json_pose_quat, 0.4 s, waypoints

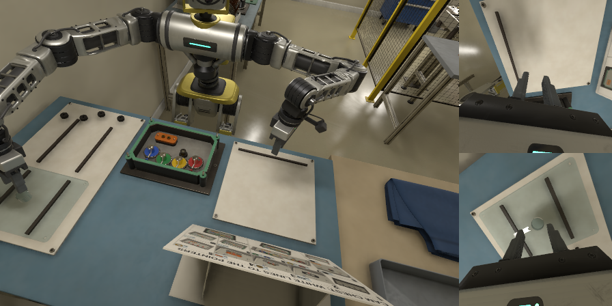R 641 -384 89, 23 -7 -97, -30 -95 0, 46. L 374 323 155, 0 0 -100, 91 -43 0, 28. Base. Camera 873 196 692, -63 -3 -77, -17 98 11
{"right": {"position": [0.641, -0.384, 0.089], "rotation": [0.017, 0.981, -0.152, 0.119], "gripper": 0.046}, "left": {"position": [0.374, 0.323, 0.155], "rotation": [0.001, -0.844, -0.536, 0.000], "gripper": 0.028}, "base": [0.000, 0.000, 0.000]}

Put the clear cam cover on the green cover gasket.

{"right": {"position": [0.647, -0.392, 0.067], "rotation": [0.017, 0.980, -0.151, 0.124], "gripper": 0.049}, "left": {"position": [0.373, 0.323, 0.155]}}
